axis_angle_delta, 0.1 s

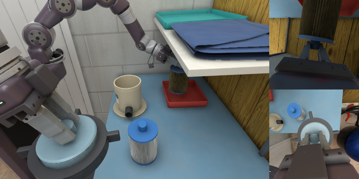R 467 -104 1130, 33 20 -92, 53 -85 1, 35. L 597 488 1024, 92 -1 -40, 1 100 0, 29. Base. Camera 671 -225 1333, -36 75 -55, 92 40 -6

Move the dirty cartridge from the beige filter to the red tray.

right position: 0.0 0.0 0.1; gripper: 2.5
left position: 0.1 0.0 -3.0; rotation: -0.88 -0.18 0.43 0.1; gripper: 1.9
base: 0.0 0.0 0.0
